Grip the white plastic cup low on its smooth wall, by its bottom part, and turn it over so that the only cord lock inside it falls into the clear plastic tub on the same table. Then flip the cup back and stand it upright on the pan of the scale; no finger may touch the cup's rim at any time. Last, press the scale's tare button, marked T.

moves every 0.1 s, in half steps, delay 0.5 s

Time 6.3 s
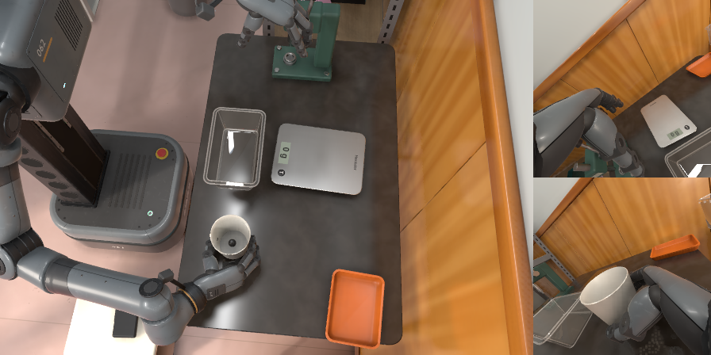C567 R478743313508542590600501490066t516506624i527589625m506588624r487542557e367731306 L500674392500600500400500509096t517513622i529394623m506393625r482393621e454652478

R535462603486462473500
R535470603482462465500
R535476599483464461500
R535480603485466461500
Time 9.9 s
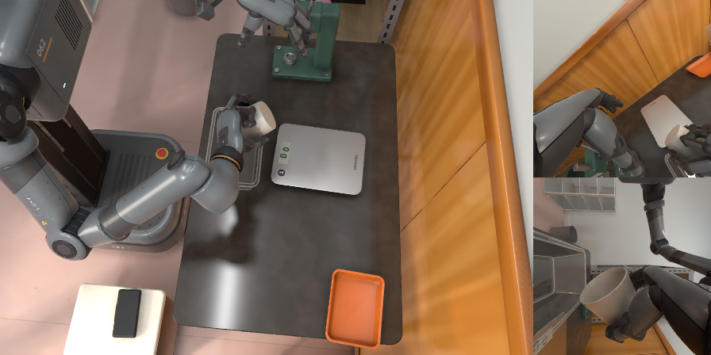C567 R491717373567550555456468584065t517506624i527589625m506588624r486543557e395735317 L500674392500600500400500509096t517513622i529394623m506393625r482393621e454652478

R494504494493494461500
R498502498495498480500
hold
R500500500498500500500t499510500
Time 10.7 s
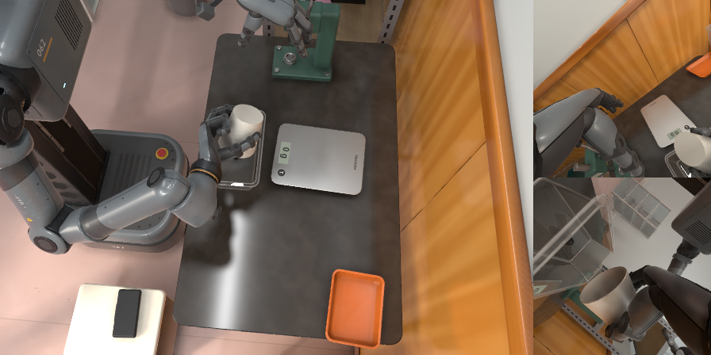C567 R485717371579507561439514578065t518506624i527589625m506588624r486543557e382741321 L500674392500600500400500509096t517513622i529394623m506393625r482393621e454652478

R518492501506508528500
R528488500511514547500
R534490498514520559500
R538490501514524565500
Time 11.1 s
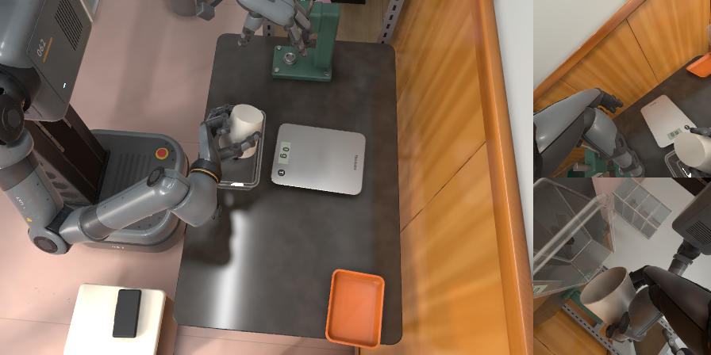C567 R485717370579508561439514578065t517506624i527589625m506588624r486543557e382741321 L500674392500600500400500509096t517513622i529394623m506393625r482393621e454652478

R536492500514524565500
R536494498514526565500
R536498500516526565500
R536498500518528565500
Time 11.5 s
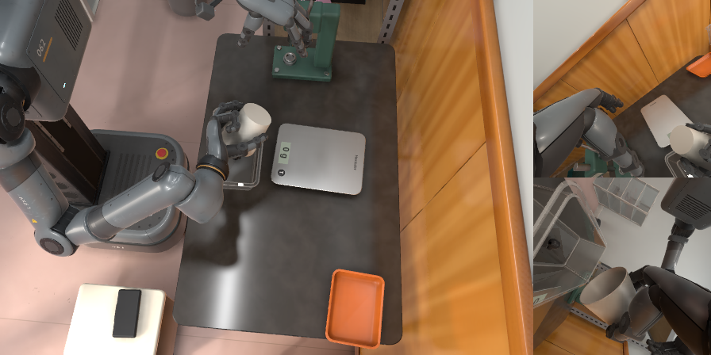C567 R489716370580525555445493583065t516506624i527589625m506588624r486543557e386739320 L500674392500600500400500509096t517513622i529394623m506393625r482393621e454652478

R536500498518530563500
R536502498520530562500
R536504498522530560500
R536506497524532560500
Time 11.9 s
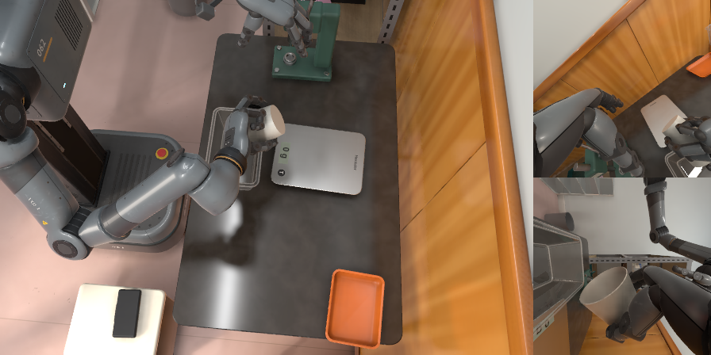C567 R497716370568557546473462588065t516506624i527589625m506588624r486543557e396735317 L500674392500600500400500509096t517513622i529394623m506393625r482393621e454652478

R536508497526534558500
R536510497530534554500
R534512496532534552500t502510500i500496500
R534512494534534553500
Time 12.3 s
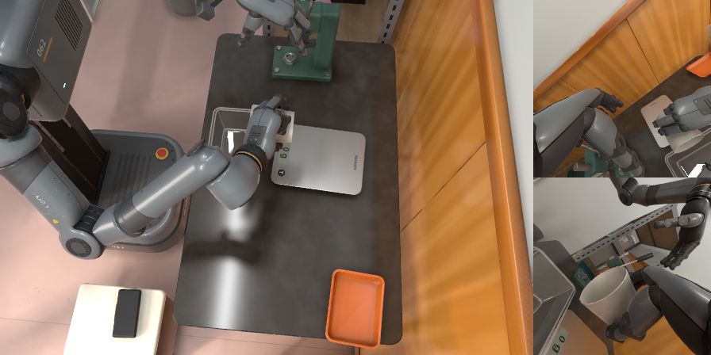C567 R505717369545578544515445582065t516506624i527589625m506588624r486543557e404731316 L500674392500600500400500509096t517513622i529394623m506393625r482393621e454652478

R534516494535534551500
R536518495537534551500
R536522497539536551500
R536524497539536549500
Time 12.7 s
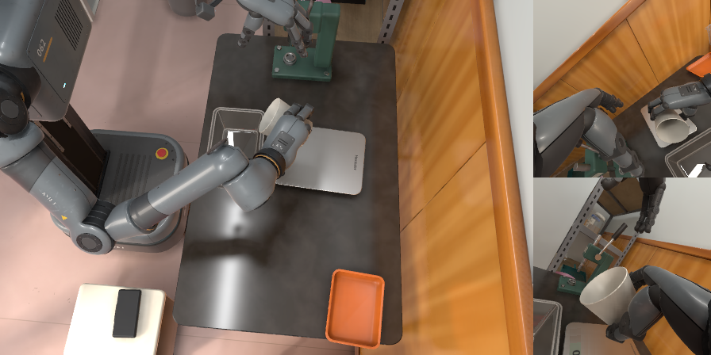C567 R512719369521582553558445561065t516506624i527589625m506588624r486543557e410729318 L500674392500600500400500509096t517513622i529394623m506393625r482393621e454652478

R534530496539536547500
R536536495541538543500
R538544497537536539500
R536550498524528524500t500510500
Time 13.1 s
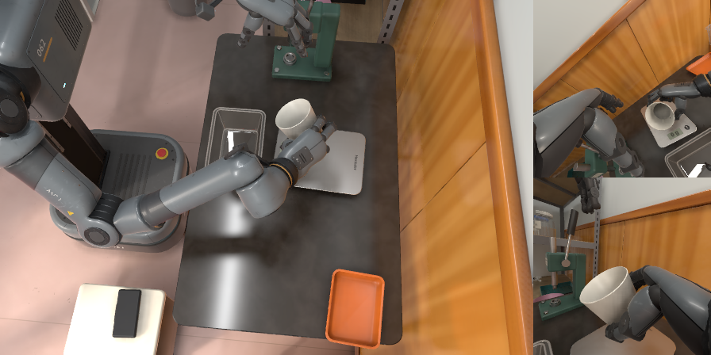C567 R519722368507570571588462529065t517506624i527589625m506588624r486543557e412729322 L500674392500600500400500509096t517513622i529394623m506393625r482393621e454652478

R530554498509518509500
R520550499
R512540501
R504528498
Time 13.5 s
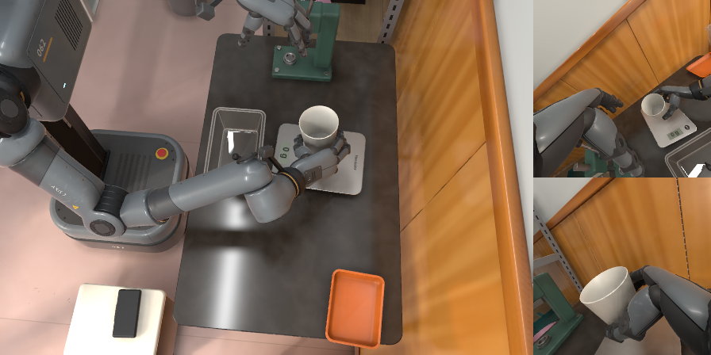C567 R527729368509547588600492495065t518506624i527589625m506588624r486543557e413732328 L500674392500600500400500509096t517513622i529394623m506393625r482393621e454652478

R500520500
R500510500
hold
hold
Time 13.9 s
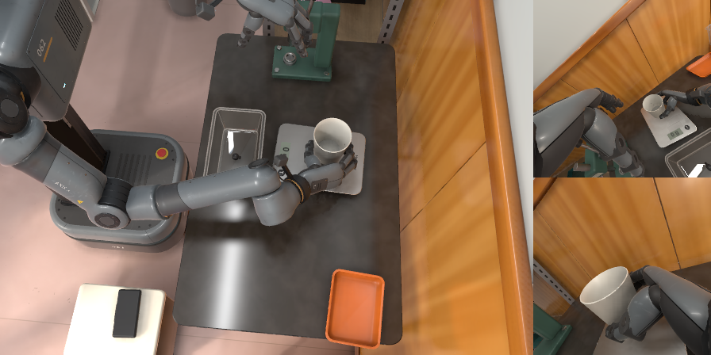C567 R533739367515541590599500484065t517506624i527589625m506588624r486543557e413734333 L500674392500600500400500509096t517513622i529394623m506393625r482393621e454652478

hold
R500504500
R500508500
R500510500
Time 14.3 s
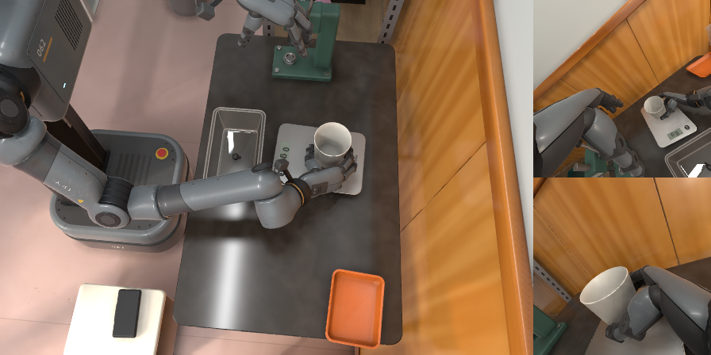C567 R534744367515542590599500484065t517506624i527589625m506588624r486543557e414734334 L500674392500600500400500509096t517513622i529394623m506393625r482393621e454652478

R500510500
R498508500
R498506500
R500504500
R500504500
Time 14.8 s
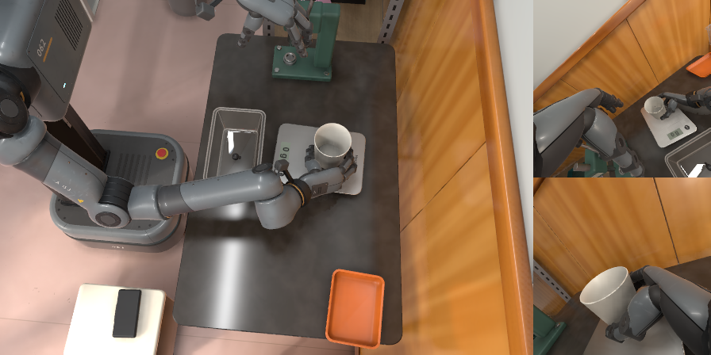C567 R534745367515542590599500483065t517506624i527589625m506588624r486543557e414734334 L500674392500600500400500509096t517513622i529394623m506393625r482393621e454652478

R500504500
R500504500
R500504500
R500506500t499510500i501496500
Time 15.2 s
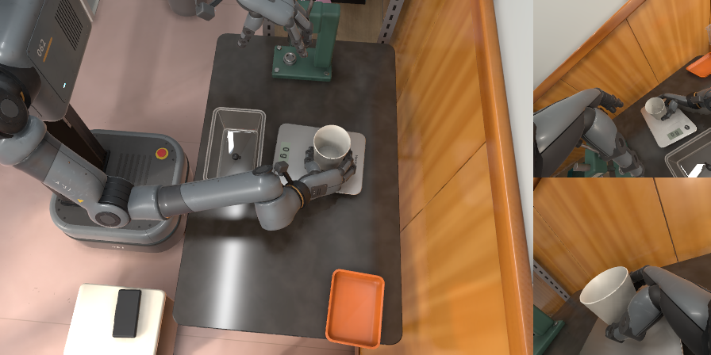C567 R534747367515542590599500483065t517506624i527589625m506588624r486543557e413734334 L500674392500600500400500509096t517513622i529394623m506393625r482393621e454652478

R500500500
hold
hold
hold
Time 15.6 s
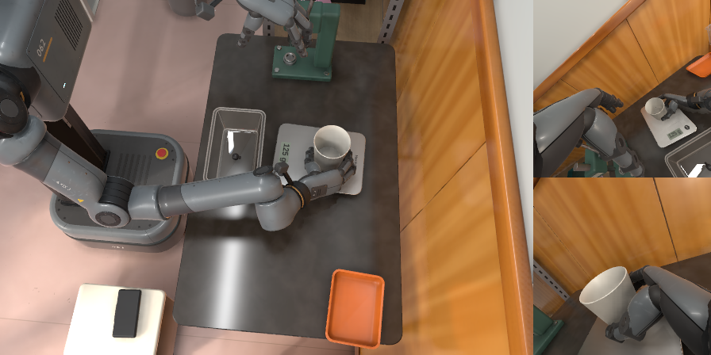C567 R534748367515542590599500483065t517506624i527589625m506588624r486543557e414734334 L500674392500600500400500509096t517513622i529394623m506393625r482393621e454652478

hold
hold
R500500500t500508500i500497500m500496500
R500498500t500503500i500499500m500499500
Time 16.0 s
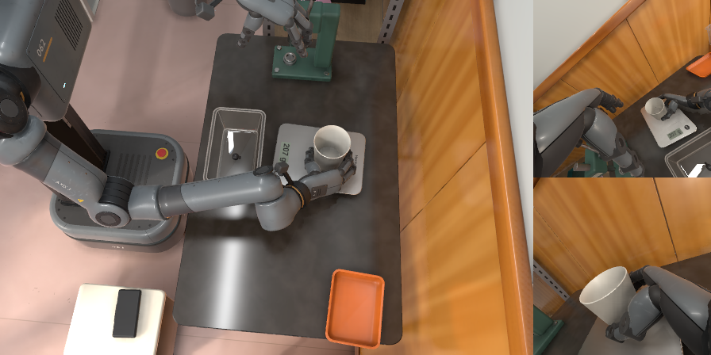C567 R534748367515542590599500483065t517506624i527589625m506588624r486543557e414734334 L500674392500600500400500509096t517513622i529394623m506393625r482393621e454652478

Rt500499500i500501500m500501500
Rt500499500i500501500m500501500
Rt500498500i500502500m500502500
Rt500498500i500502500m500502500
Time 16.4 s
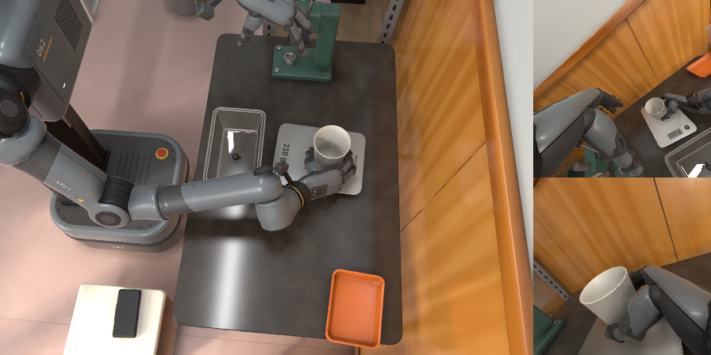C567 R534748367515542590599500483065t517506624i527589625m506588624r486543557e414734334 L500674392500600500400500509096t517513622i529394623m506393625r482393621e454652478

Rt500494500i501505500m500506500r500499501
R498500498t500489500i501510500m500511500r500499505
R497498490t500488499i501510500m500512500r500497507
R495496480498502500500r500498507
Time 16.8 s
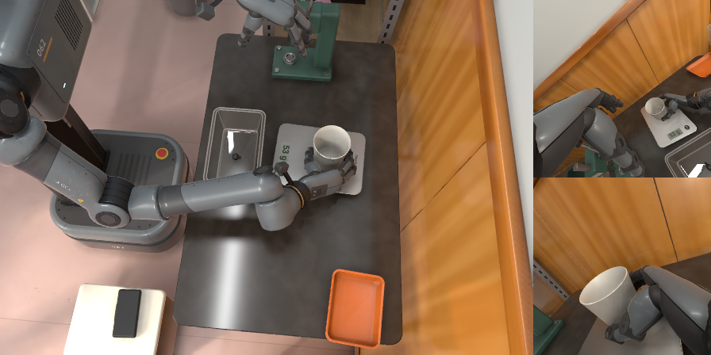C567 R534747367515542590599500483069t517504624i528591625m506589624r486543557e414734334 L500674392500600500400500509096t517513622i529394623m506393625r482393621e454652478

R493490463496502500500
R489486453490504499500r500500503
R483482455472512500500
R478482466458518499500
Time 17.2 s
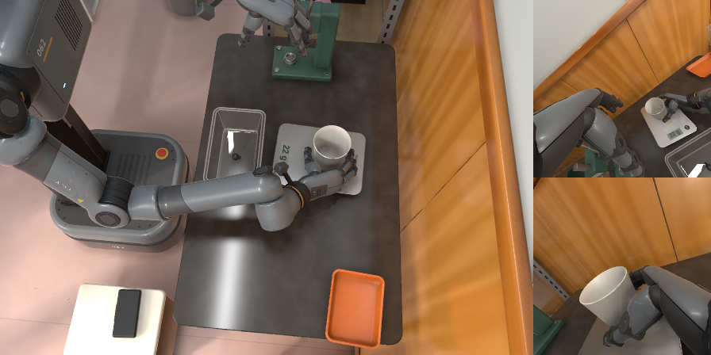C567 R534747367515542590599500484088t516495624i528600625m506599625r487542560e413734334 L500674392500600500400500509096t517513622i529394623m506393625r482393621e454652478

R475480480450520499500
R473484490450520499500
R470488498450520499500
R466494504450520499500
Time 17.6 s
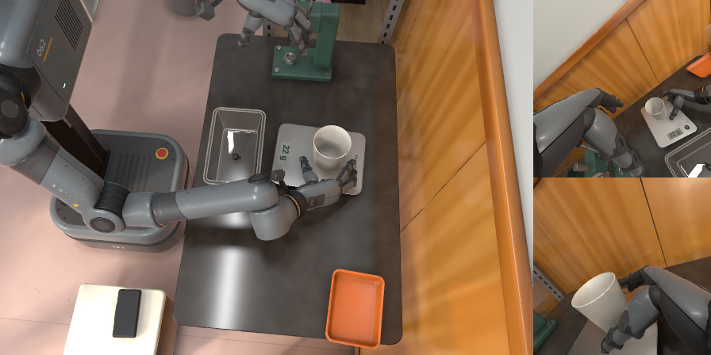C567 R532746360517545588598499482096t516490623i529603624m506604625r487540566e412734331 L500674392500600500400500509096t517513622i529394623m506393625r482393621e454652478

R469498508458518499500
R473504510466516500500
R481512509476510500500
R488516505484504499500
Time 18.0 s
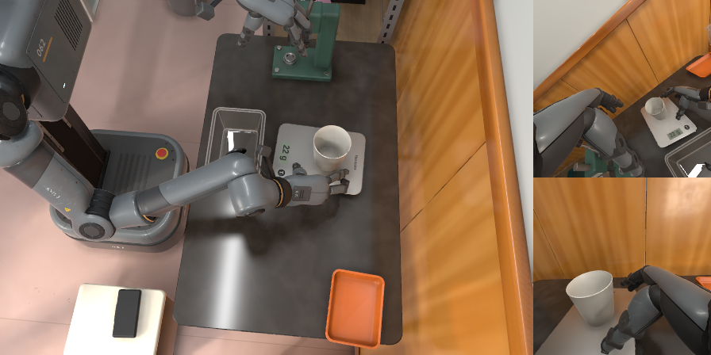C567 R526743353529575559594489468096t516490623i529603624m506604625r487540567e405736328 L500674392500600500400500509096t517513622i529394623m506393625r482393621e454652478

R494510502492502499500
hold
hold
hold
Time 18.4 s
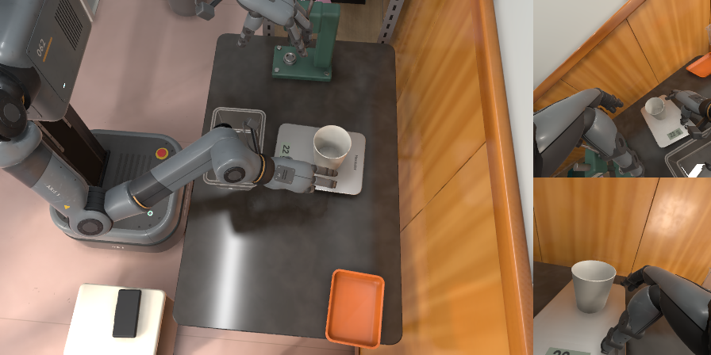C567 R520743353535589531589478461096t516490623i529603624m506604625r487540567e401740331 L500674393500600500400500509096t517513622i529394623m506393625r482393621e454652478

R500504498
R498508496
R498508496
R498508498
R498508498
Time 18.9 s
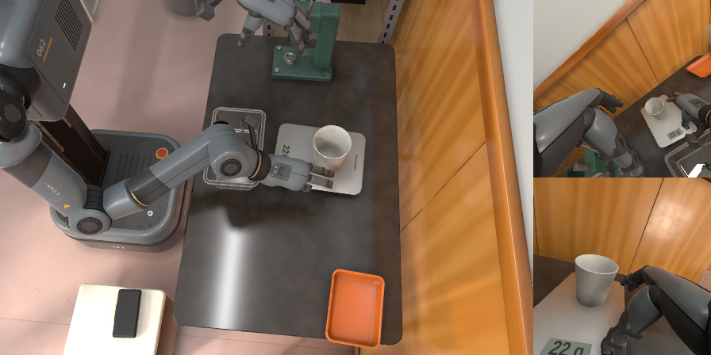C567 R519745354536590525589476461096t516490623i529603624m506604625r487540567e399740331 L500674392500600500400500509096t517513622i529394623m506393625r482393621e454652478

R498508498
R500508500
R500508500
R500508500
